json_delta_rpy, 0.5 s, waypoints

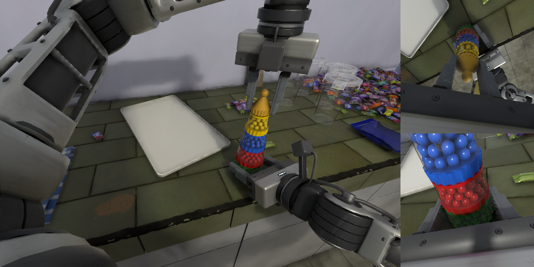R 433 129 26, 47 82 -33, 87 -50 0, 68. L 431 126 188, 0 0 -100, 15 -99 0, 34. Base. Head 34 38. Camera 111 49 356, 65 45 -61, 57 -83 0

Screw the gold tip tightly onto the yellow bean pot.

{"right": {"position": {"x": 0.1, "y": 0.0, "z": 0.0}, "rotation": {"roll": 0.0, "pitch": -0.2, "yaw": 0.0}, "grip": 0.57}, "left": {"position": {"x": 0.1, "y": 0.1, "z": -1.3}, "rotation": {"roll": 0.1, "pitch": 0.0, "yaw": -42.9}, "grip": 0.41}, "head": {"pan": -0.1, "tilt": 0.0}}
